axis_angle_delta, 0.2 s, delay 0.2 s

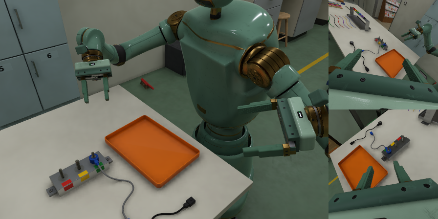R 599 -7 170, 25 72 -64, 93 -36 -4, 53. L 393 419 257, 73 -62 -30, -61 -78 15, 110. Camera 760 689 617, -41 -70 -59, -86 51 -1

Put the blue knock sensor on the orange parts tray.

right position: 5.0 7.2 -5.2; rotation: -0.90 -0.04 0.44 6.8
left position: 0.0 0.0 0.0; rotation: -0.34 -0.74 -0.59 0.1
